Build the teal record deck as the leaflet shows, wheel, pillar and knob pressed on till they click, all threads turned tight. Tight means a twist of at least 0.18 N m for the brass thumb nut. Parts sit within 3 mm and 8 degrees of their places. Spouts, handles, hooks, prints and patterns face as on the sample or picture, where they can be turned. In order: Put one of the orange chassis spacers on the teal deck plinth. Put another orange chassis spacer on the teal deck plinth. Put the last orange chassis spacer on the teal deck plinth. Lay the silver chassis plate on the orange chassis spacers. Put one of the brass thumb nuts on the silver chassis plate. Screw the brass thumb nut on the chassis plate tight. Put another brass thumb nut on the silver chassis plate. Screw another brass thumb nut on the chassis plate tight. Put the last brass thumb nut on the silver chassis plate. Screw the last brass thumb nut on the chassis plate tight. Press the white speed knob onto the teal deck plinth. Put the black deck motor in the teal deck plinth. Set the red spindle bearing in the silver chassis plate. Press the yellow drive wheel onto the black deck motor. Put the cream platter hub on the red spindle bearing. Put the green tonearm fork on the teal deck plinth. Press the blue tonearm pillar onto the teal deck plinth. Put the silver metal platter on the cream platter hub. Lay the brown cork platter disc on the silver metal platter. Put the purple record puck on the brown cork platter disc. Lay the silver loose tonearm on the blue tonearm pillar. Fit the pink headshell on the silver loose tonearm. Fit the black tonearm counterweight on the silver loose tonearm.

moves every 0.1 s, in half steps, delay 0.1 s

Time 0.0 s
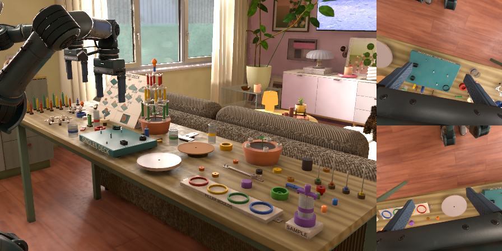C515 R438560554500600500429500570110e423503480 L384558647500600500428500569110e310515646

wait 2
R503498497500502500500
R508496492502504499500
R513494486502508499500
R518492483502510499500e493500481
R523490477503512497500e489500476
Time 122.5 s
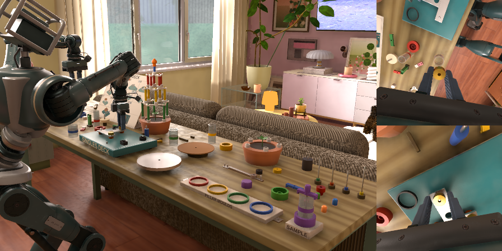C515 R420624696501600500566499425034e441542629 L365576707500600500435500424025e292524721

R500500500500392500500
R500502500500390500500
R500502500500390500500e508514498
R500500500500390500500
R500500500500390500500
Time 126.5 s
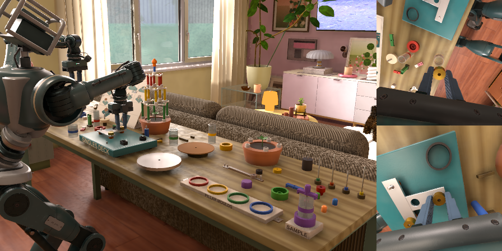C515 R420624696501600500589500545025e445548628 L365576707500600500435500424025e292523721

R501500504502608499500e488478503
R501500504500608500500
R501500504500608500500
R501500504501608498500
R501500504501608498500
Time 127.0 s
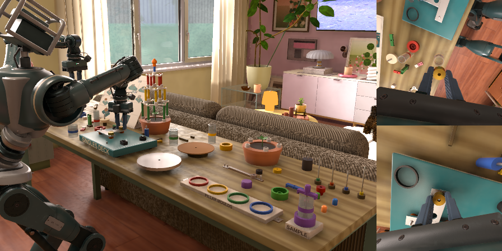C515 R420624696500600499585500447025e442543629 L365576707500600500435500424025e292524721

R501500504500608500500
R501500502500608500500
R502500501501608498500
R502500501499608498500e477472506
R502500501500608500500
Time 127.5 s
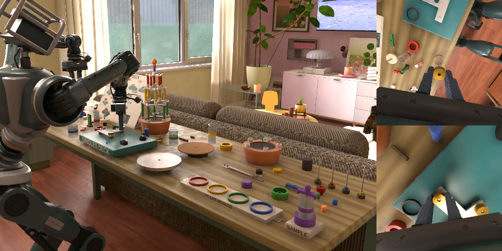C515 R419624696500600500498500400025e437537631 L365576707500600500435500424025e292523721

R501500502500608500500
R501500502499608498500
R502500501499600498500
R502500501500562500500
hold
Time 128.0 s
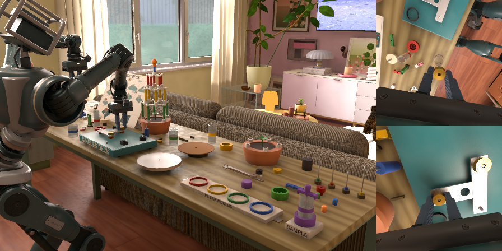C515 R419624696500600500417500444025e432532632 L365577707500600500435500424025e292523721

hold
hold
R500498500500486500509
R500498500500468500500
R500500500500436500500
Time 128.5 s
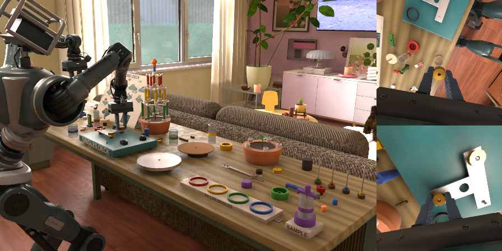C515 R419624696500600500419500442033e433532632 L365577707500600500435500424025e292523721

R500500500500406500500
R502500499500394500500
R500500500500392500500
R500500500500392500500
R500500500500392500500
